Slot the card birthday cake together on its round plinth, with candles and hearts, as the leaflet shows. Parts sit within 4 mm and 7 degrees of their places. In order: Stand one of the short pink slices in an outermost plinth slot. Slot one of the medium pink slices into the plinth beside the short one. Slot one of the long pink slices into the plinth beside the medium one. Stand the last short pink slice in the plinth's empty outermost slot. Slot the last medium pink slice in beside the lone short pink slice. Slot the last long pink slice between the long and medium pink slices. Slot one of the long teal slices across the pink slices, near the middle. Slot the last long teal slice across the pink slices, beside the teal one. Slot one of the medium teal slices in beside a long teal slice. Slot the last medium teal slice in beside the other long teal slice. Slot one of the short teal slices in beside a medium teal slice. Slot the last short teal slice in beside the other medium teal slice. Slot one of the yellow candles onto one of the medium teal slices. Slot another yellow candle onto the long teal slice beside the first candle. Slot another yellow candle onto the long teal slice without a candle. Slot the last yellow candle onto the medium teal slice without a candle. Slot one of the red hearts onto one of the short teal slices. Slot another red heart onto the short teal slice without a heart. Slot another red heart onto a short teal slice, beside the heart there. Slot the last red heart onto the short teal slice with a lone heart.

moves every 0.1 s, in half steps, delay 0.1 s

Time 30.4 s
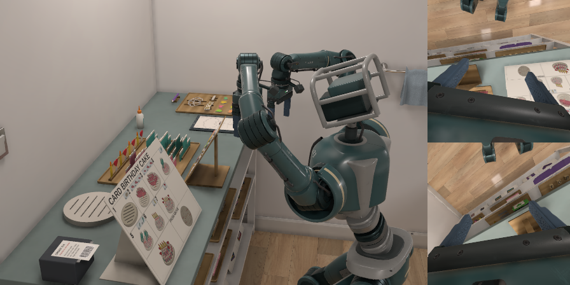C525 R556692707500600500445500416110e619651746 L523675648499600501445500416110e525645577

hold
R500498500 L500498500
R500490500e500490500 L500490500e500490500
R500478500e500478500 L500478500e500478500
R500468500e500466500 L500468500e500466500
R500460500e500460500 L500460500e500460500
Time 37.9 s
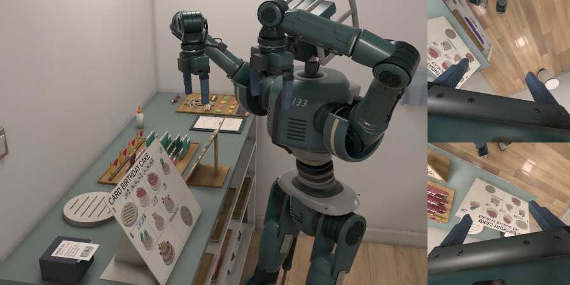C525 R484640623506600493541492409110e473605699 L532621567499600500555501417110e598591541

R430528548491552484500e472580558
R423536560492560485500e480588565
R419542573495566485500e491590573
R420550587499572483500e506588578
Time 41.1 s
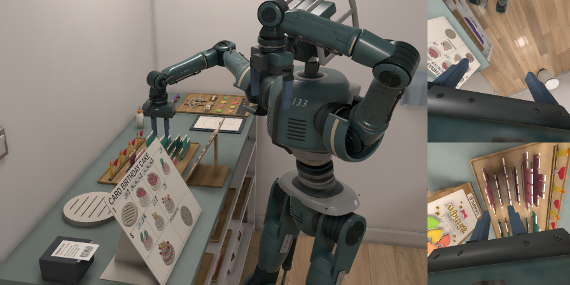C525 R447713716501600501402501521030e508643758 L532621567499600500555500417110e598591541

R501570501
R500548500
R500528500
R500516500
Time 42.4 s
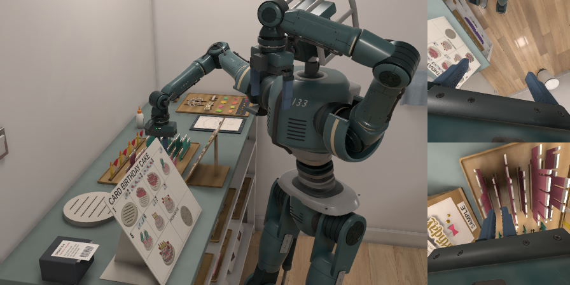C525 R447730715500600500402500522013e503644756 L532621567499600500555501417110e598591541

R500558500
R499550501
R500534500
R500520500
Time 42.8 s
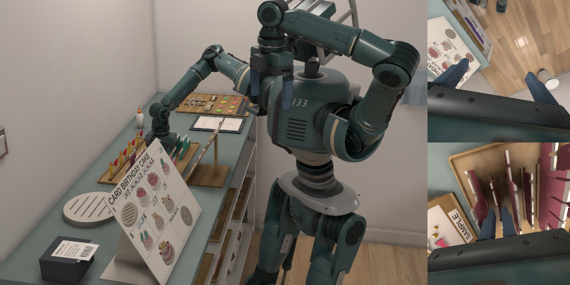C525 R447742715500600500402500522013e498647754 L532621567499600500555500417110e598591541

R500510500
hold
hold
R500498500499500501487
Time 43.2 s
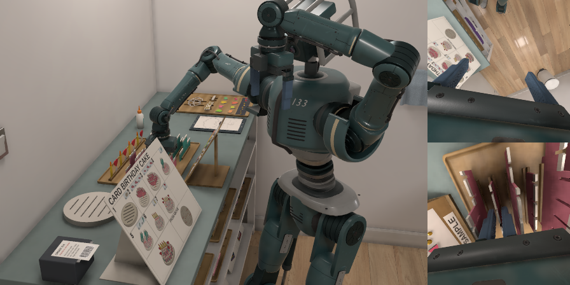C525 R447745715500600500402500522013e497648753 L532621567499600500555500417110e598591541

hold
R500500500500500500500
hold
hold
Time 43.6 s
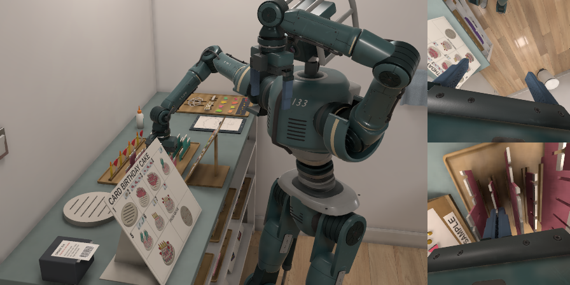C525 R447745716499600499402500522002e497647753 L532621567499600500555500417110e598591541

hold
R500484500e510502507
R500464500
R501440499
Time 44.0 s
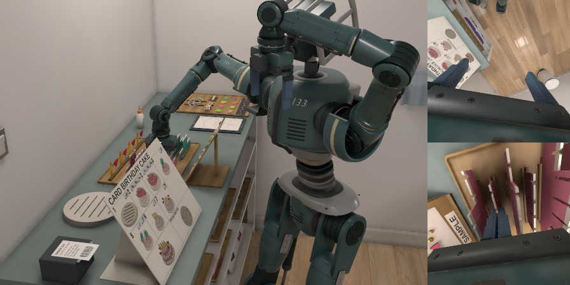C525 R446742716499600499402500522002e498648754 L531621567499600500555500417110e598591541

R501422499
R497406495
R491404484
R473430455
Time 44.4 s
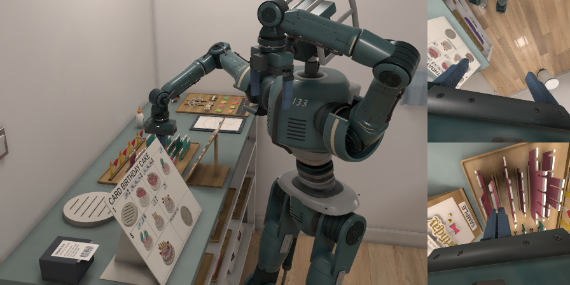C525 R446724715499600499402499522002e504644756 L532621567499600500555500417110e598591541

R455462425
R445484408
R444496404
R444500404500498500500
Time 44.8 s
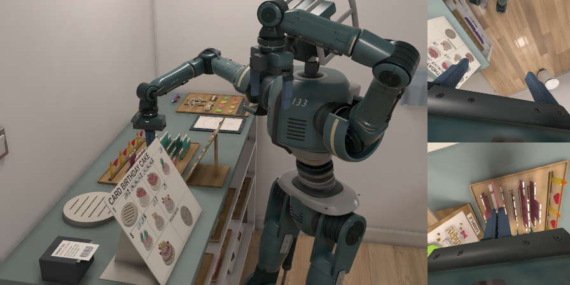C525 R437717699500600500402500522002e494649752 L531621567499600500555500417110e598591541

R444502404
R444502404
R444500404e433524424
R444500404
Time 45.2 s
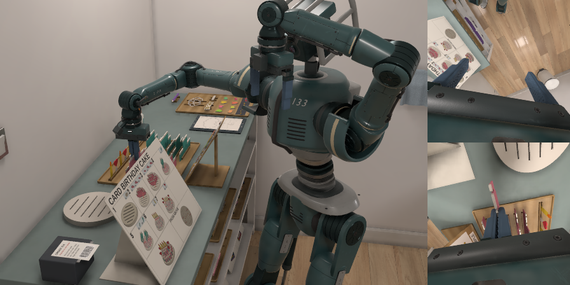C525 R425717678501600499402501521002e476658737 L532621567499600500555500417110e598591541

R445500405500498503500
R445506405
R447516412
R461546433
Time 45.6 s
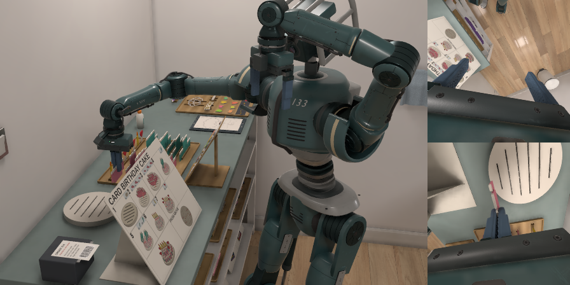C525 R413717657500600500402500520002e464662718 L532621567499600500555500417110e598591541

R477572460
R489574485
R496558499
R500534503
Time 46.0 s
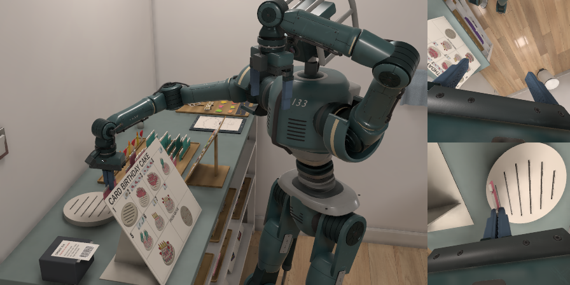C525 R409731650500600500402500520002e460667705 L532621567499600500555500417110e598591541

R501518501
R500512500
R500510500
R500506500
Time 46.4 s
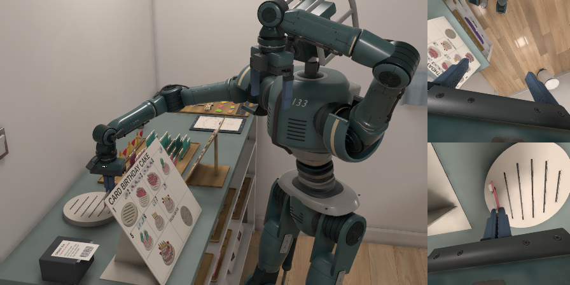C525 R409735650500600499402500520002e460669704 L532621567499600500555500417110e598591541

hold
hold
hold
R501510501
R503522503
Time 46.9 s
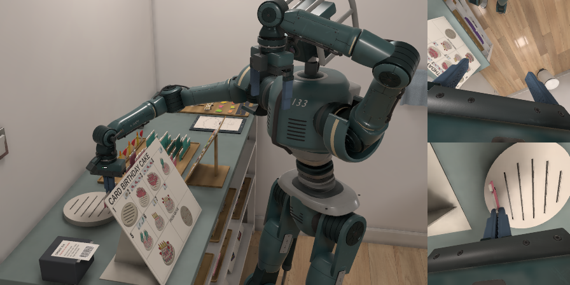C525 R409736650500600499402500520002e460670704 L532621567499600500555501417110e598591541

R503524500499498499500
R501522499
R500520500
R501518501
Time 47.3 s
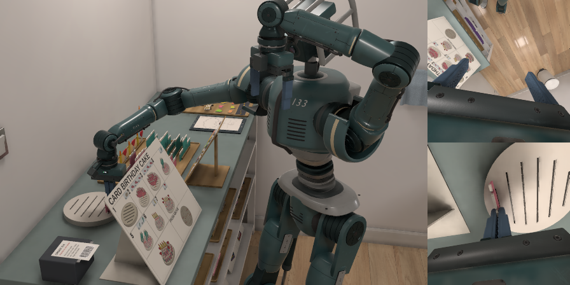C525 R409741650500600499402500520002e461672704 L532621567499600500555501417110e598591541

R501518501
R501516501
R500510500
hold
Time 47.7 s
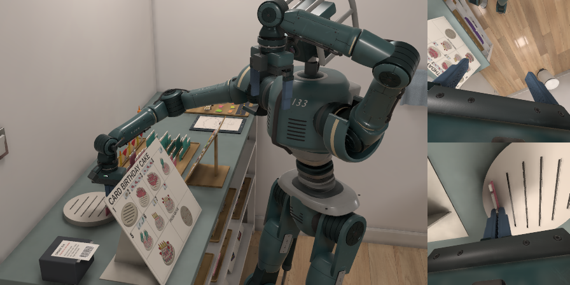C525 R409743650500600499402500520002e461673703 L532621567499600500555501417110e598591541

hold
hold
R500500500
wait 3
R500500500500500500511
hold
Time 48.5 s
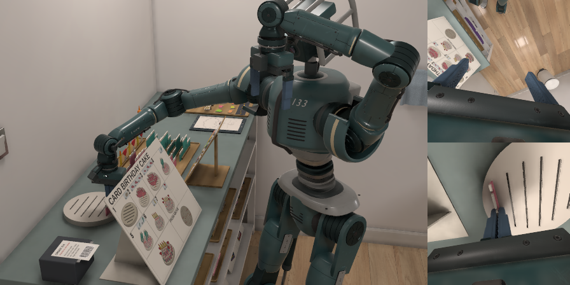C525 R409743650500600499402500520002e461673703 L532621567499600500555501417110e598591541

hold
hold
R500492500
R500472500
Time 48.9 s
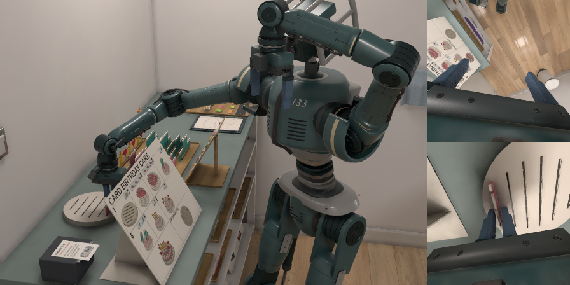C525 R409743650500600499402500520013e461673703 L532621567499600500555501417110e598591541

R501446501
R503418503
R509406514
R526414537
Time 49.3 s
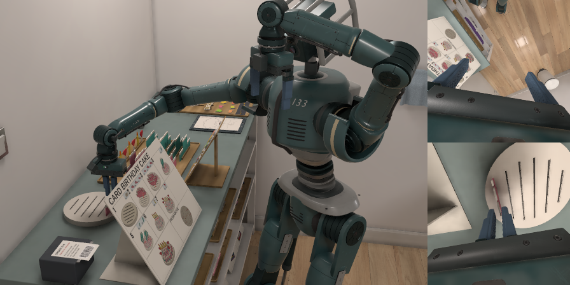C525 R409733650500600499402500520013e460668706 L532621567499600500555500417110e598591541

R542430559
R552444574500502500500
R558456582
R560466586
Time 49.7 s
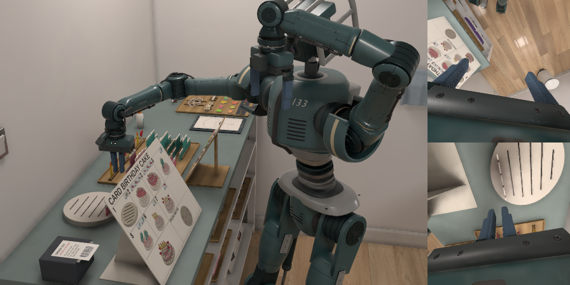C525 R417716661499600499402499520013e465662721 L532621567499600500555500417110e598591541

R562474587
R563484589
R566498591501502499500
R565512590
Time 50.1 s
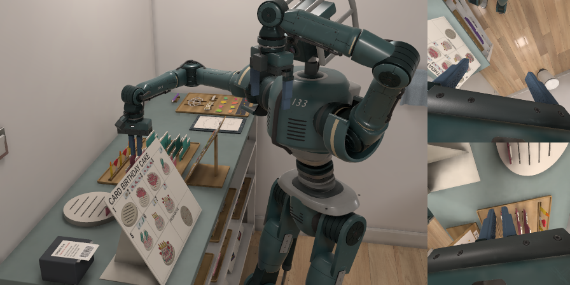C525 R430711680499600499402499520013e478656740 L532621567499600500555501417110e598591541

R563524589
R560534586
R560540583e577470540
R557544580501502499500e575470533
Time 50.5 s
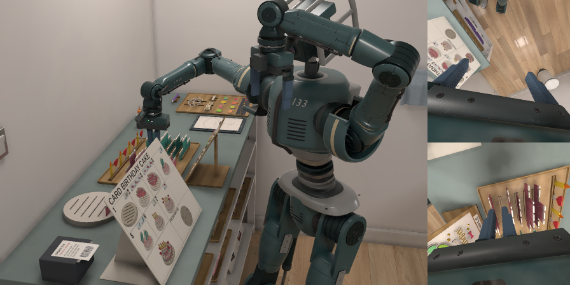C525 R444715699499600499402499521013e496648753 L532621567499600500555501417110e598591541

R548544567e559474521
R531546544
R514540520
R505528507
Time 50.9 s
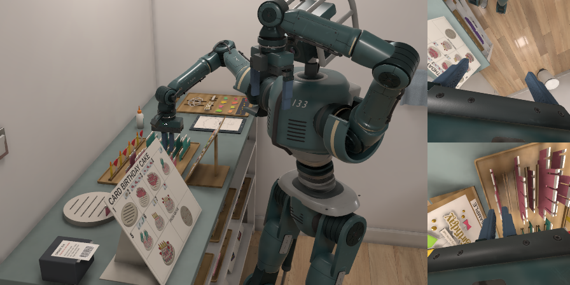C525 R454725713499600500402499522013e508643758 L532621567499600500555501417110e598592541

R501514501
hold
hold
R497510500
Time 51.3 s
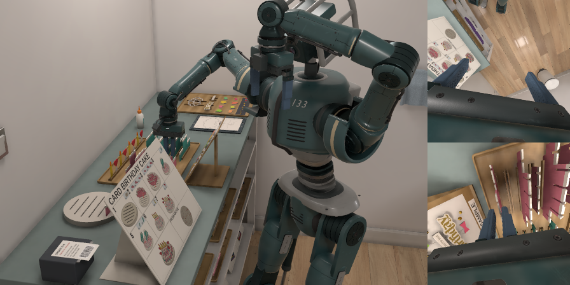C525 R454729714500600500402500522013e508643757 L532621567499600500555501417110e598591541

R496520499
R497526500
R500528500
R500524500
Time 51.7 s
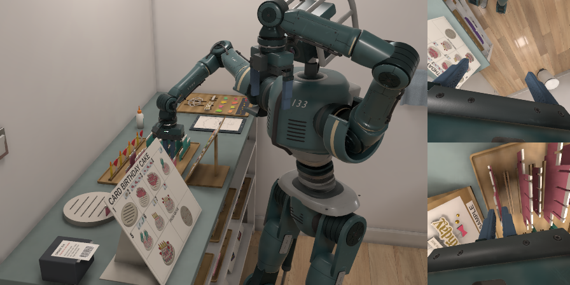C525 R454732714500600500403500522013e506643757 L532621567499600500555500417110e598591541

R500516500
hold
hold
R500500500499500499487
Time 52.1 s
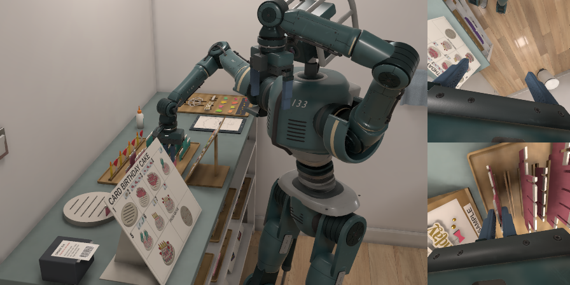C525 R454736714500600500403500522013e504644756 L532621567499600500555500417110e598591541

hold
R500500500500500500500
hold
hold
